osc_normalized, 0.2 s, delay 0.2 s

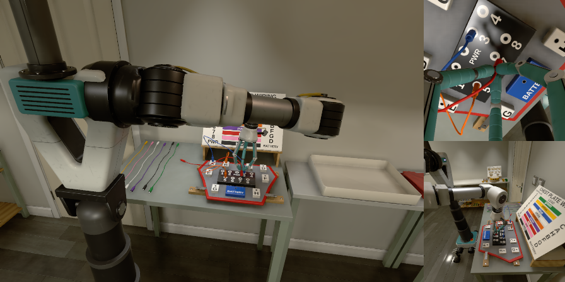R 482 -380 958, -5 11 -99, -100 0 5, 3, tips 0 -7 200, 8 4 200, -5 5 201. Base. Camera -415 -365 1549, 88 12 -46, 15 -99 2

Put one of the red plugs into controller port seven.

[-0.002, 0.008, -0.036, -0.001, -0.033, 0.006, 1.00, 0.000, 0.000, 0.000, 0.000, 0.000, 0.000, 0.000, 0.000, 0.000, 0.000, 0.000, 0.000]
